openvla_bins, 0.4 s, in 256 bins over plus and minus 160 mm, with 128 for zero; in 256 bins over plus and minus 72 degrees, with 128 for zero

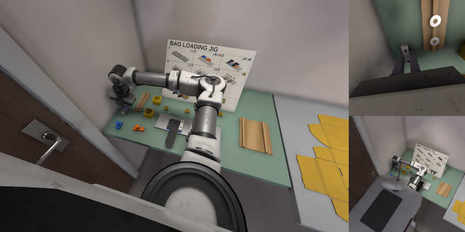R -267 -42 697, -20 54 81, 95 32 3, 15. Base. Camera 1376, 0 -59 -81

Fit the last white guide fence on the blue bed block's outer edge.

128 123 121 128 128 128 0 128 128 128
